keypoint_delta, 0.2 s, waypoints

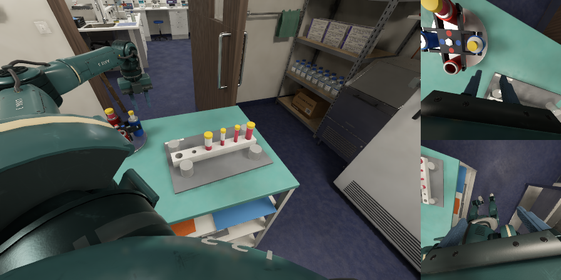R 312 -6 13, 0 100 0, 74 0 -67, 110. L -283 365 601, 0 100 1, 88 0 47, 40. Base. Head 42 43. Camera 549, 0 68 73, 100 0 0

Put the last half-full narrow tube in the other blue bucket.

R500500500 L648502463503500490497500503 B500500499 E499500
